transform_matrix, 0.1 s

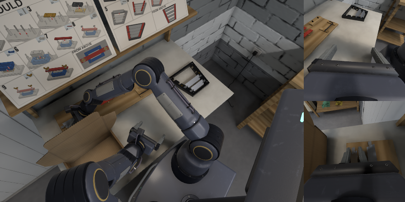R 609 46 876, 22 67 -71, 95 -31 0, 24. L 279 -156 949, 5 -84 -54, -100 -6 1, 110. Base. Camera 138 99 1755, 25 -41 -88, -82 -58 4
right matrix: 0.218 0.951 0.218 0.609 0.672 -0.308 0.673 0.046 0.708 0.000 -0.706 0.876; gripper: 0.024
left matrix: 0.037 -0.998 0.045 0.279 -0.539 -0.058 -0.840 -0.156 0.842 0.006 -0.540 0.949; gripper: 0.110
base: 0.000 0.000 0.000

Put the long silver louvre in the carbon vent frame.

right matrix: 0.219 0.950 0.221 0.614 0.670 -0.311 0.674 0.069 0.709 0.000 -0.705 0.875
left matrix: 0.037 -0.998 0.045 0.279 -0.539 -0.058 -0.840 -0.156 0.841 0.007 -0.540 0.949
